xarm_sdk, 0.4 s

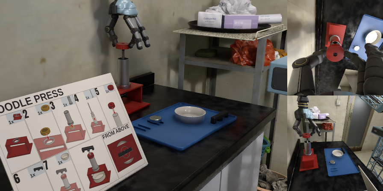R 880 16 290, -2 0 -100, -98 -20 2, 52, tips 0 -39 176, 30 98 175, 0 37 178, -30 96 176. Camera -167 1133 537, 61 -73 -30, -77 -64 1
arm.set_servo_cartesian([879.7, 15.9, 290.1, 179.0, 0.1, -78.7])
arm.set_gripper_position(292)
arm.move_thumb(0.0, -38.9, 175.7)
arm.move_index(30.3, 98.2, 175.5)
arm.move_middle(0.0, 36.7, 177.8)
arm.move_ring(-30.3, 95.8, 175.8)

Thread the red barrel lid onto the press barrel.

arm.set_servo_cartesian([877.2, 16.1, 282.6, 178.3, 0.1, -78.7])
arm.set_gripper_position(208)
arm.move_thumb(0.0, -20.8, 171.7)
arm.move_index(30.3, 98.1, 175.5)
arm.move_middle(0.0, 9.5, 170.5)
arm.move_ring(-30.3, 95.4, 176.0)
